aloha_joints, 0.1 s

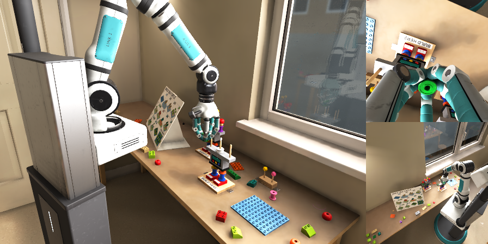R joints 31 9 131 -1 39 -71, 390 -196 218, 0 -1 -100, 76 65 -1, 11, tips 0 -11 146, 11 -4 146, 9 11 146, -10 12 146, -13 -5 146. Torso joints 686. Base. Camera -355 -721 619, 71 61 -35, 66 -75 1
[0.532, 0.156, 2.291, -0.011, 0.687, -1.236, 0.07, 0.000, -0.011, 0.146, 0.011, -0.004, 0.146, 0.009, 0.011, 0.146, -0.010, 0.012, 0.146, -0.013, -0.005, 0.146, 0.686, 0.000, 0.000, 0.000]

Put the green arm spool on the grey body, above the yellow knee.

[0.471, 0.170, 2.169, 0.000, 0.798, -1.160, 0.00, 0.000, 0.002, 0.137, -0.010, 0.004, 0.131, -0.006, -0.006, 0.132, 0.004, -0.005, 0.132, 0.006, 0.001, 0.132, 0.686, 0.000, 0.000, 0.000]
